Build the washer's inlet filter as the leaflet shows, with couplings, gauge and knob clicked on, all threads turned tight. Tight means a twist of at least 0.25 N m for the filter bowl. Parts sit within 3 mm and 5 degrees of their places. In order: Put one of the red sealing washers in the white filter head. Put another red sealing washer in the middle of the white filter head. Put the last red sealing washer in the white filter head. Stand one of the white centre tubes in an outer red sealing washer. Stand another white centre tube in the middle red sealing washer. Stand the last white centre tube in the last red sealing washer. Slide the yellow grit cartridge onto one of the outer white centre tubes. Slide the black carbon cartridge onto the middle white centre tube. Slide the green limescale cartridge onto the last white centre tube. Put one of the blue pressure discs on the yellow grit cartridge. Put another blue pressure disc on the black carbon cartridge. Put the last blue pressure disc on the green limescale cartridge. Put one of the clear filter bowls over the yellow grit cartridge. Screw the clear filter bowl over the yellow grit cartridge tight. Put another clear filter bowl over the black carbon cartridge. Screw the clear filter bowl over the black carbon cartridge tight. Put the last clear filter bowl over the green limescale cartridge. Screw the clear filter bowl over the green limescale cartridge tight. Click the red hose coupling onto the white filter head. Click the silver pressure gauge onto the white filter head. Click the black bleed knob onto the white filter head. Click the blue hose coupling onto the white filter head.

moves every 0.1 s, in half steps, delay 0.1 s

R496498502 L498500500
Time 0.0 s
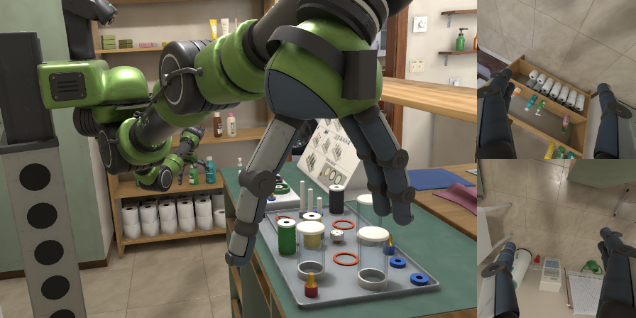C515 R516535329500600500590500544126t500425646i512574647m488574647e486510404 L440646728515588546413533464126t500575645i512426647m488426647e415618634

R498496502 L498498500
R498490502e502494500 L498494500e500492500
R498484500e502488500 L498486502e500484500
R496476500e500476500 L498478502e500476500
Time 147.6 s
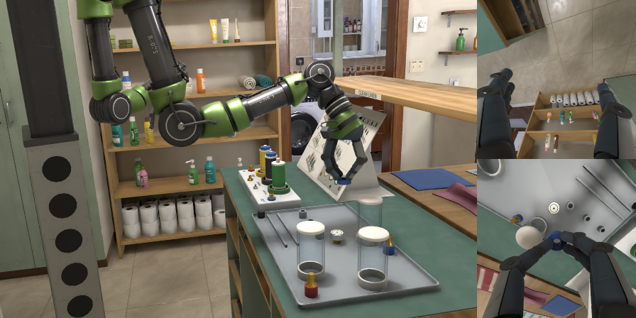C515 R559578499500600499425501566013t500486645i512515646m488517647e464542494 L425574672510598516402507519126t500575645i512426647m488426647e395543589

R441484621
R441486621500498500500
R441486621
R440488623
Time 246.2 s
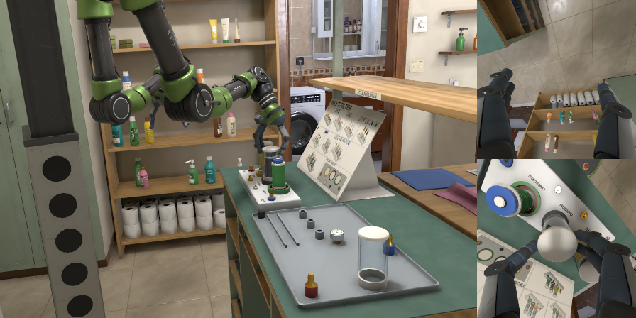C515 R523585590495600502413495550055t500464645i512536647m488536647e465535524 L425574673510598516402507519126t500575645i512426647m488426647e395543589

R498498498502362498500t500499500
R498498498502364498500
R500498500502372498500
R500498500504402498500
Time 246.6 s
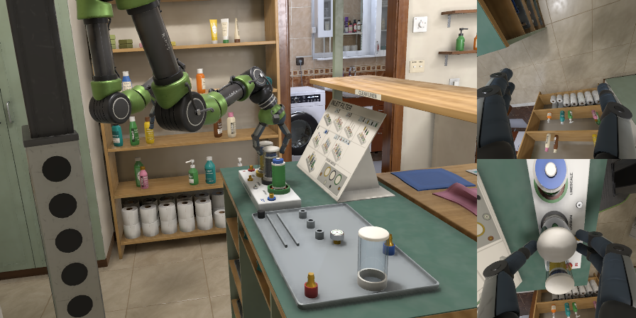C515 R523585590495600498404494471058t500463645i512537647m488537647e461539515 L425574673510598516402507519126t500575645i512426647m488426647e395543589

R500498500504434498500
hold
R498500498502486500500
Ri500500499
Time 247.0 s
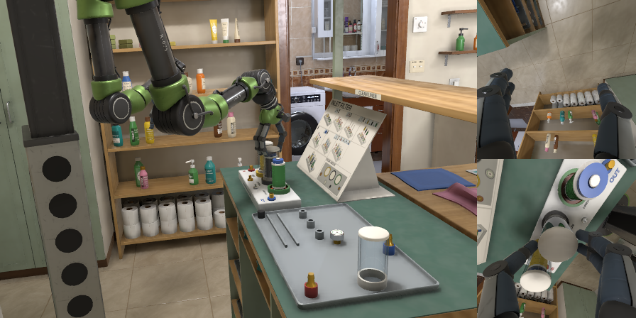C515 R523585591496600497427495432058t500462645i512537647m488537647e461540512 L425574673510598516402507519126t500575645i512426647m488426647e395543589

hold
hold
R500498496500540500500t500504500i500496500m500496500
R500498496500582500500t500505500i500495500m500495500
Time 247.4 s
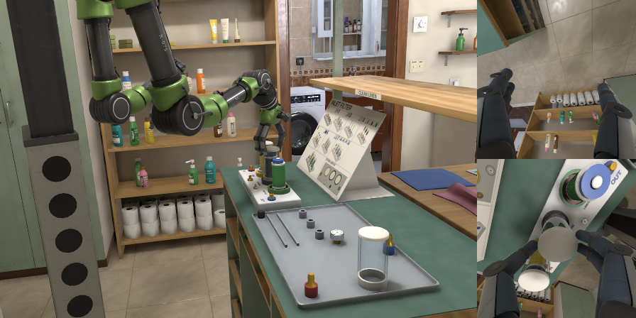C515 R523585591496600498428496430058t500462645i512537646m488537647e461540511 L425574673510598516402507519126t500575645i512426647m488426647e395543589

R500498496500616500500t500505500m500495500
R500498496498632498500t500501500i500500501m500499500
R500498496498638498500t500504499i500498500m500498499
R500498496498640498500t500508498i500495499m500495499
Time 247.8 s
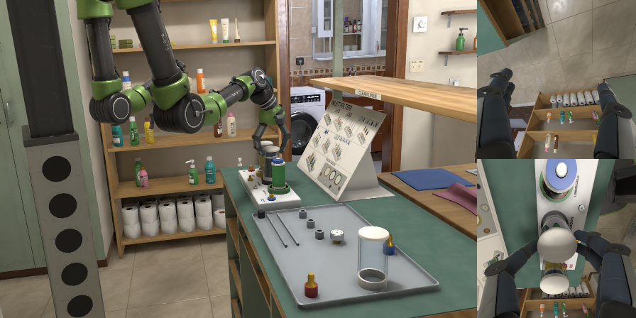C515 R523585590494600500402495479053t500464646i512535647m488535647e461539515 L425574673510598516402507519126t500575645i512426647m488426647e395543589

R500498496500640498500t500510498i500493499m500493499
R500498496498632498500
R500498496498594498500i500493499m500493499
R500498498498550500500
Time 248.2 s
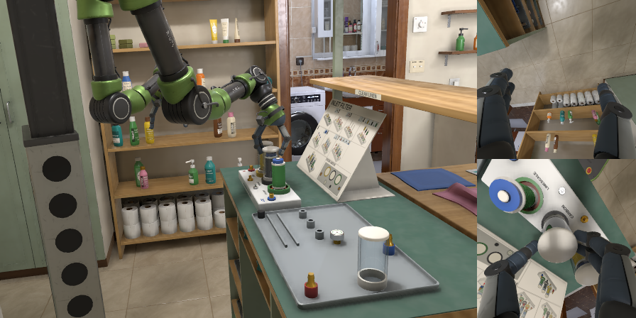C515 R523585590496600503418495556052t500466645i512534646m488534646e466535524 L425574673510598516402507519126t500575645i512426647m488426647e395543589

Rm500492499
hold
hold
hold
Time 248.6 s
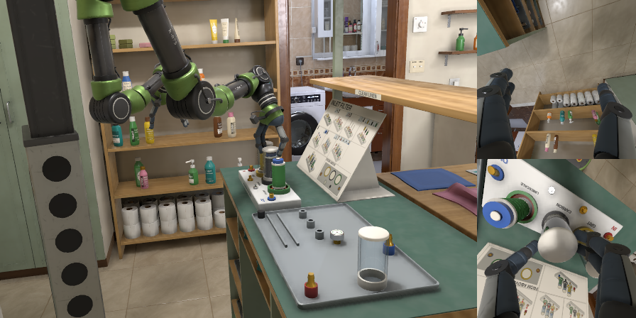C515 R523585590497600503432496573052t500466645i512534647m488534646e467533527 L425574673510598516402507519126t500575645i512426647m488426647e395543589

R500498498500512500500t500504500i500496500m500496500
R500498498500514500500t500499500i500499500m500499500
R500498498500476500500t500499500i500502500m500502500
R500498500502424500500t500498500i500502500m500502500
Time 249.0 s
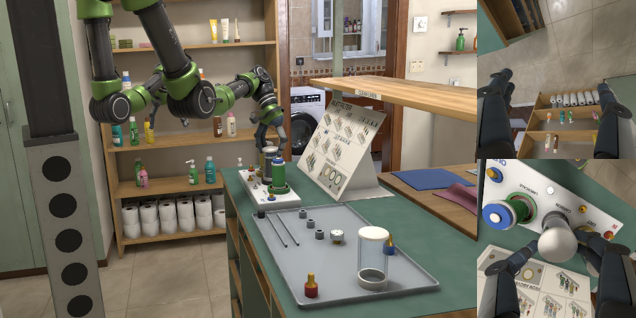C515 R523585590497600503435496576053t500465645i512535647m488535647e468533528 L425574673510598516402507519126t500575645i512426647m488426647e395543589

R500498498502384500500m500502500
R498498498500366498500i500501500m500501500
R498498498500362498500
R498498498502362498500t500499500
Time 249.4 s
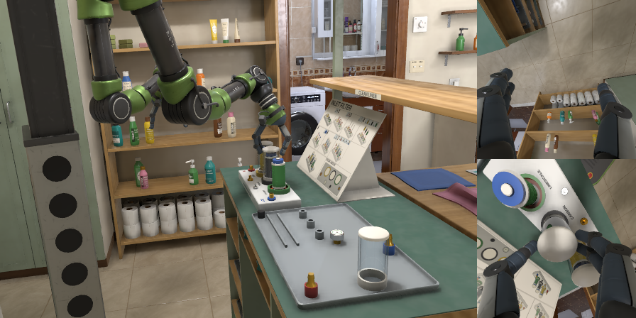C515 R523585590495600502409494541056t500463645i512536647m488536647e464536522 L426574673510598516402507519126t500575645i512426647m488426647e395543589

R500498500502364498500
R500498500504372498500
R500498500504402498500
R500498498504434498500
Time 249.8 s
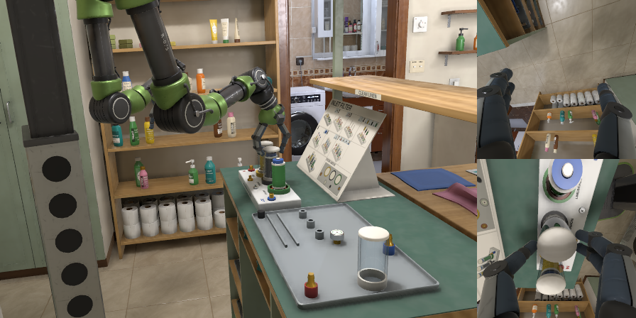C515 R523585590495600497411494454057t500463645i512537647m488537647e461539514 L425574673510598516402507519126t500575645i512426647m488426647e395543589

R498500498502466498500
hold
hold
hold
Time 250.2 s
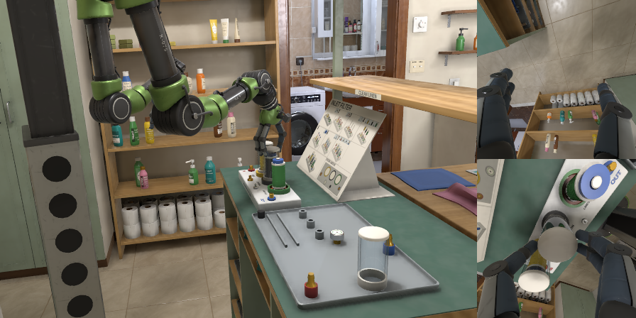C515 R523585591497600497428496431057t500463645i512537647m488537647e461540511 L425574673510598516402507519126t500575645i512426647m488426647e395543589

hold
R500498496500542500500t500505500i500495500m500495500
R500498496500582500500
R500498496500616500500t500505500i500495500m500495500
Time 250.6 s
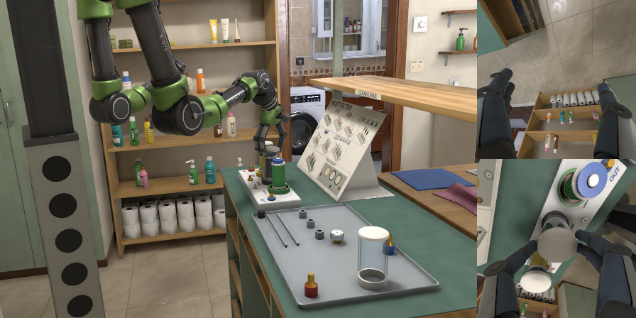C515 R523585590496600498421495439054t500464645i512535647m488535647e460540511 L425574673510598516402507519126t500575645i512426647m488426647e395543589

R500498498500630500500t500501500i500499500m500499500
R500498496500638498500t500504499i500498499m500497499
R500498496498640498500t500508499i500495499m500494499
R500498496498640498500t500510498i500493499m500493499
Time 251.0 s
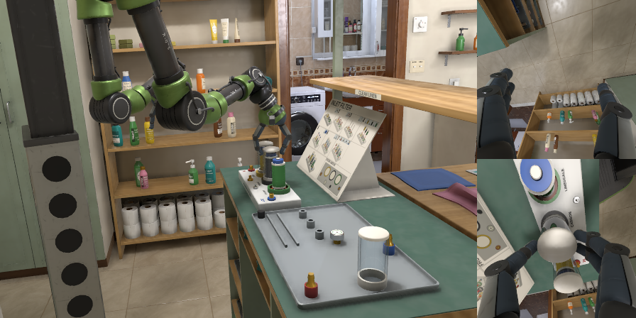C515 R523585590495600501401495509053t500465645i512534647m488535647e462538517 L425574673510598516402507519126t500575645i512426647m488426647e395543589

R500498496498632500500
R500498496498596500500i500493499m500492499
hold
hold
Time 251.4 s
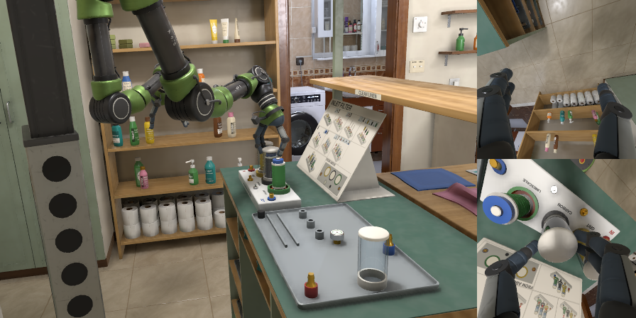C515 R523585590497600504429495570051t500466645i512534647m488535647e467534526 L425574673510598516402507519126t500575645i512426647m488426647e395543589

hold
hold
R500498498500500500500
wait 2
R500498498500510500500t500504500i500496500m500496500
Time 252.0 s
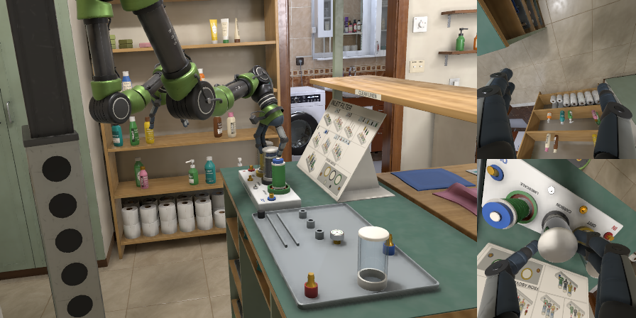C515 R523585590498600503432496573051t500466645i512534647m488535647e467533527 L425574673510598516402507519126t500575645i512426647m488426647e395543589

R500498498500514500500t500501500i500500501m500500501
R500498498500474500500t500499500i500502500m500502500
R500498500500422502500t500498500i500502500m500502500
R500498500500382502500
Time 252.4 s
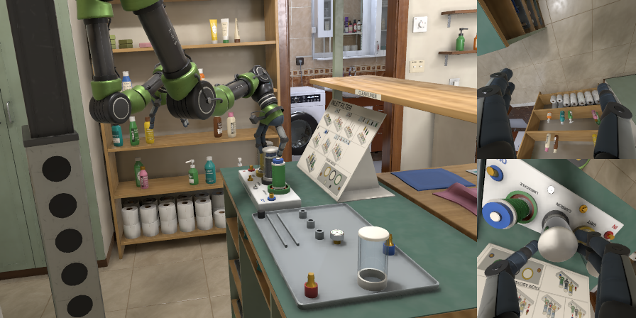C515 R523585590497600503429496570054t500465645i512536647m488536647e468533527 L425574673510598516402507519126t500575645i512426647m488426647e395543589

R498498498500368500500
R498498498502362498500t500499500
R498498498502362498500
R500498500502364498500
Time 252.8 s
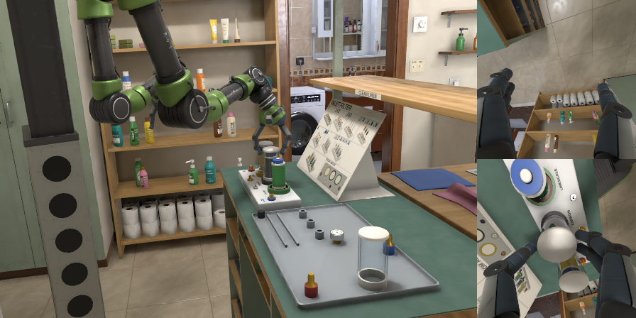C515 R523585590494600500400494501057t500463645i512537647m488537647e463537519 L425574673510598516402507519126t500575645i512426647m488426647e395543589

R500498500502372498500
R500498500504402498500
R500498500504434498500
Rt500499500
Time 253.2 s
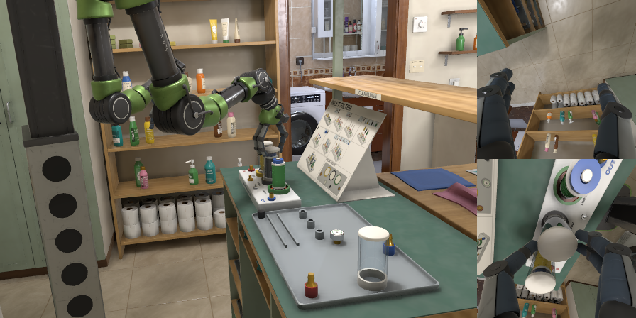C515 R523585591496600497422495438057t500463645i512537647m488537647e461540513 L425574673510598516402507519126t500575645i512426647m488426647e395543589

R498500496502486500500
R500498496
hold
R500498498500500500500
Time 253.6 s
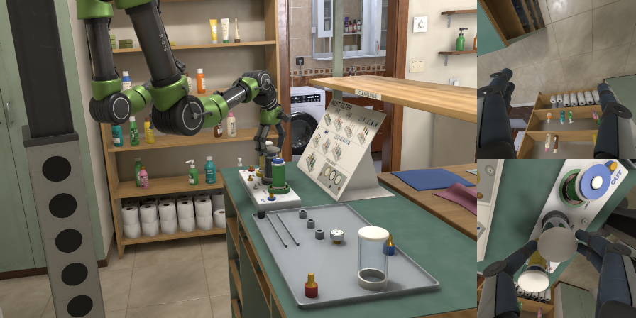C515 R523585591496600498428496430058t500462645i512537647m488537647e461540511 L425574673510598516402507519126t500575645i512426647m488426647e395543589

hold
R498500498500522500500t500505500i500495499m500495499
R498500498500560500500
R498500496500598500500t500505500i500495500m500495500
R500498496498624500500t500501500i500499500m500499500
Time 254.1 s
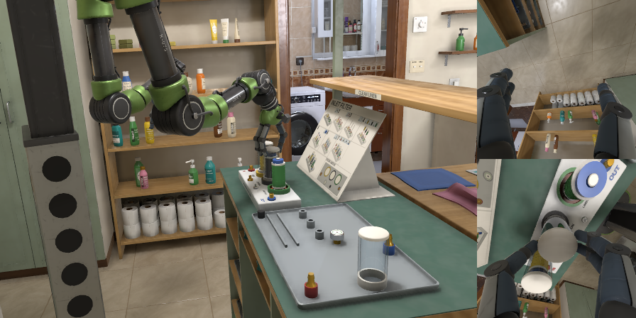C515 R523585590496600498421495440053t500465645i512534646m488535647e461540512 L425574673510598516402507519126t500575645i512426647m488426647e395543589

R500498496498636498500t500505500i500497500m500497500
R500498498498640498500t500509498i500495499m500494499
R500498496498640498500i500494499
R500498496498640498500t500510498i500493499m500492499
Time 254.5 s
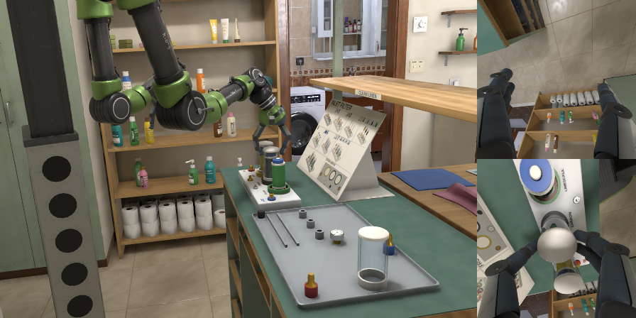C515 R523585590495600500400495499052t500465646i512534647m488535647e463538518 L425574673510598516402507519126t500575645i512426647m488426647e395543589

R500498496498616498500
R500496496498572498500
Ri500492499
R498498498500498500500
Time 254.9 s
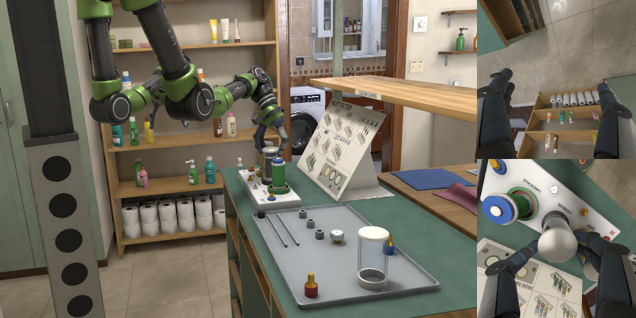C515 R523586590498600503429496570051t500467645i512534647m488534647e467534527 L425574673510598516402507519126t500575645i512426647m488426647e395543589

R500500498
hold
hold
hold
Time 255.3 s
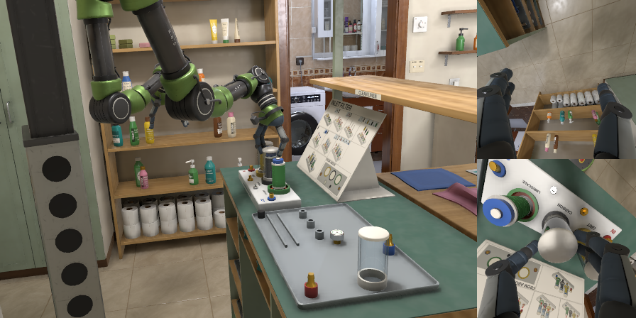C515 R523586590498600503428496569050t500467645i512534647m488534647e467534526 L425574673510598516402507519126t500575645i512426647m488426647e395543589

R500498498500508500500
R500496498500516500500t500511498i500490498m500490498
R500496498500524500500m500489498
R500496498500526500500
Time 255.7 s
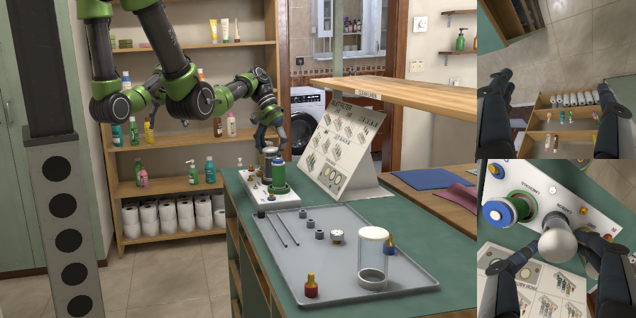C515 R523585590498600503430496571050t500467645i512533647m488534647e467533527 L425574673510598516402507519126t500575645i512426647m488426647e395543589

R502496498502520500500
hold
hold
hold
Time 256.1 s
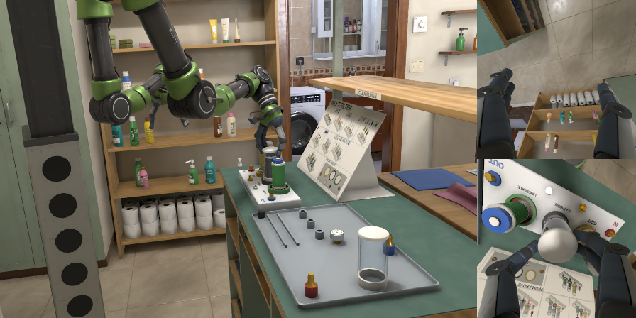C515 R523585590498600504438496578050t500467645i512533647m488534647e468533528 L425574673510598516402507519126t500575645i512426647m488426647e395543589

Rt500509499i500493499m500492499
R502494500t500503500i500497500m500497500
Rt500499500i500501500m500501500
R500490498t500498500i500502500m500502500
R500474498502504498500t500497500i500503500m500504500
R499454494504502496500t500496500i500504500m500505500
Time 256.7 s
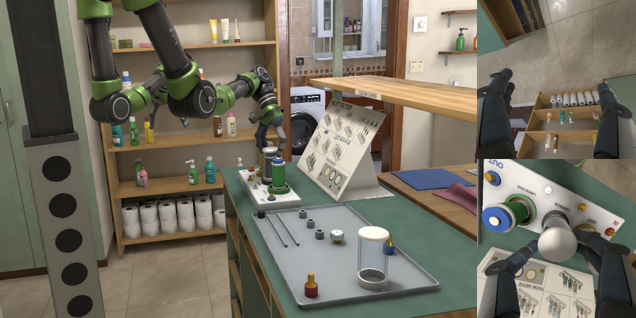C515 R523585590498600504438496579054t500465645i512536647m488536647e468533528 L425574673510598516402507519126t500575645i512426647m488426647e395543589

R502436480509502493500t500493500i500506500m500505500
R506430460513500493500i500504500
R515444425
R524464396504500496500
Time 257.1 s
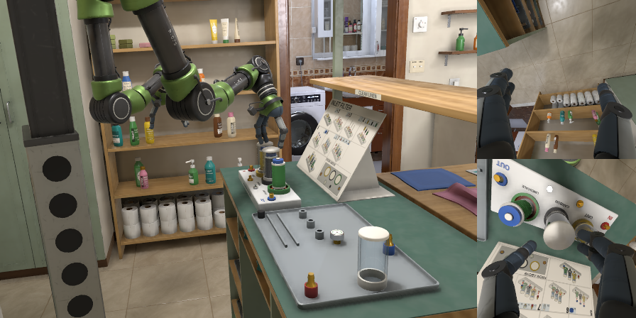C515 R524577589501600507439495579063t500460645i512540647m488540647e467534525 L425574673510598516402507519126t500575645i512426647m488426647e395543589

R532484376496500502500
R534492369491498505500
R534498369489498507500
R534500369489498507500
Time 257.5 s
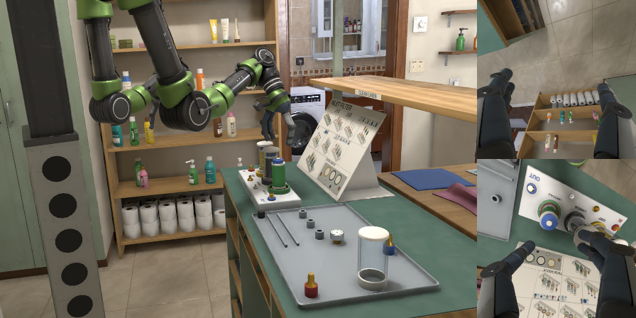C515 R529571569501600509439494579067t500457645i512541647m488541647e464538514 L425574672510598516402507519126t500575645i512426647m488426647e395543589

R532502368492498503500
R533502366
R533504366498498500500
R533504366498498500500
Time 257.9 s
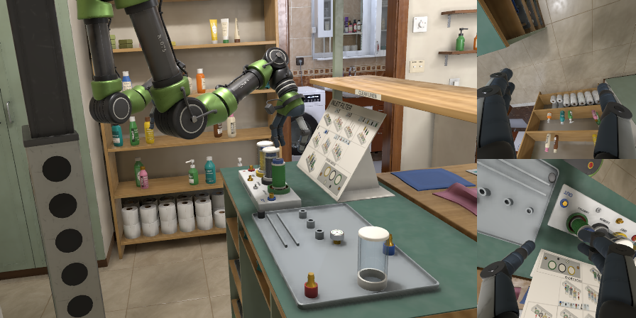C515 R535572547498600504438495578067t500457645i512541647m488541647e462541505 L425574673510598516402507519126t500575645i512426647m488426647e395543589

R532506368
R532506368
R534506369498498498500
R532506368
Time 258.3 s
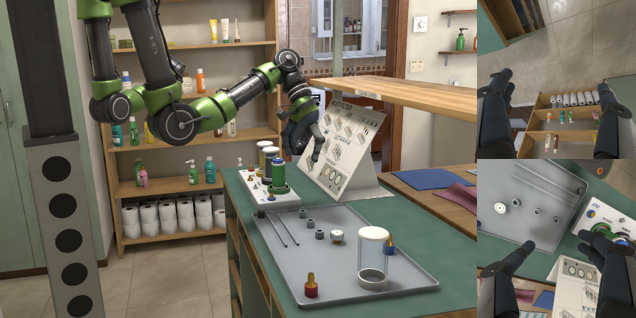C515 R540572527497600504437495578067t500457645i512541647m488541647e458542498 L425574672510598516402507519126t500575645i512426647m488426647e395543589

R532506368
R532506368498498500500
R532508368
R532508368
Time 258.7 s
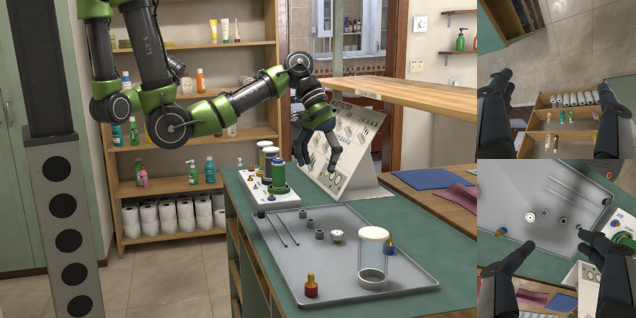C515 R546574505497600504436495577067t500457645i512541647m488541647e457543494 L425574672510598516402507519126t500575645i512426647m488426647e395543589

R532510368500498498500
R532510368
R532510368498498498500
R532510368
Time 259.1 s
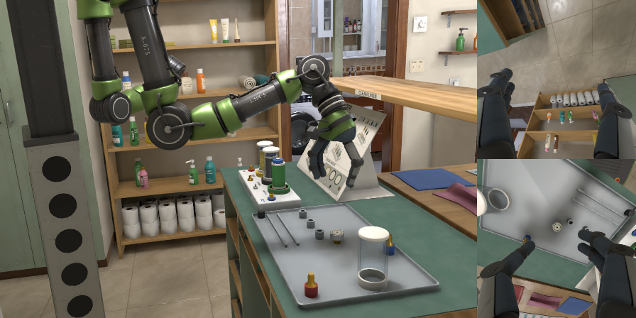C515 R552575483497600504435495576067t500457645i512541647m488541647e459542491 L426574672510598516402507519126t500575645i512426647m488426647e395543589

R532514368
R532516370498498498500
R529520378
R526524390
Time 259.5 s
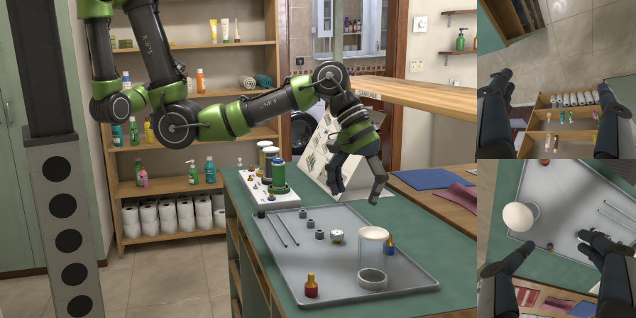C515 R558578458497600504435495576067t500457645i512541647m488541647e466541486 L426574672510598516402507519126t500575645i512426647m488426647e395543589

R520530419
R513534449
R504526474
hold
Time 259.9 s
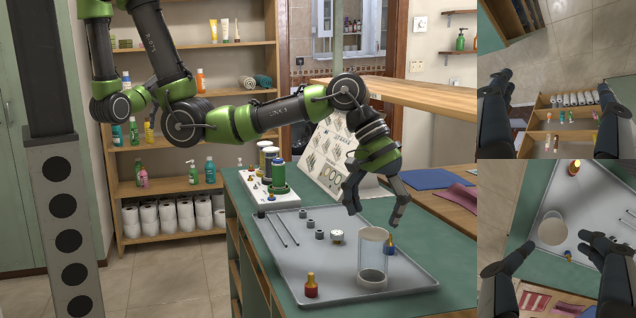C515 R562583443497600504434496575067t500457645i512541647m488541647e471539482 L426574672510598516402507519126t500575645i512426647m488426647e395543589

hold
hold
hold
hold
R498498502
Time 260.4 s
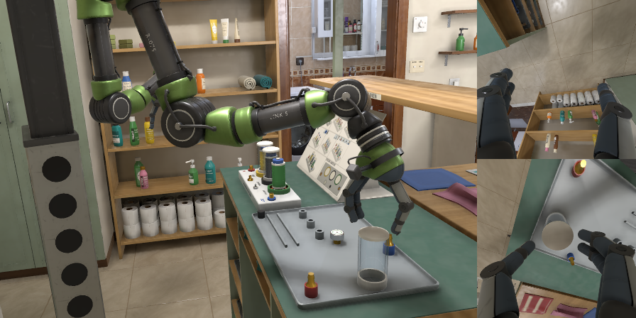C515 R563585442498600503434496575067t500457645i512541647m488541647e471539482 L426574672510598516402507519126t500575645i512426647m488426647e395543589

R498498504
hold
hold
hold
hold
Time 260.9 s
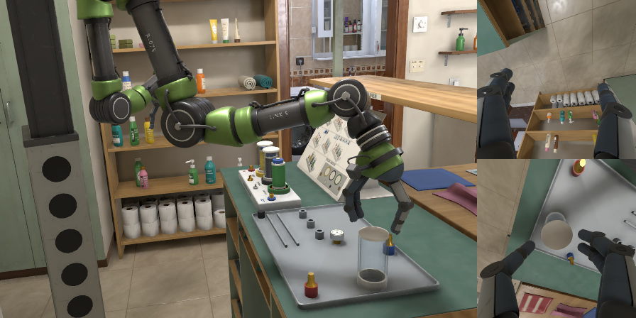C515 R563585442498600503434496575067t500457645i512541647m488541647e471539482 L426574672510598516402507519126t500575645i512426647m488426647e395543589

R498502500
R496506500
R496510500
R496510500
R496512500
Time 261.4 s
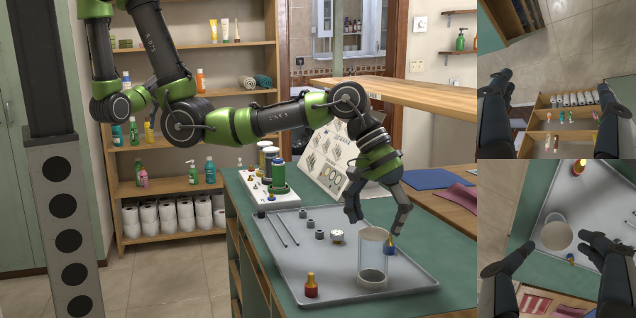C515 R563586442498600503434496575067t500457645i512541647m488541647e471539482 L426574672510598516402507519126t500575645i512426647m488426647e395543589

R496512500500500502500
R498512500
R498512500
R498512500
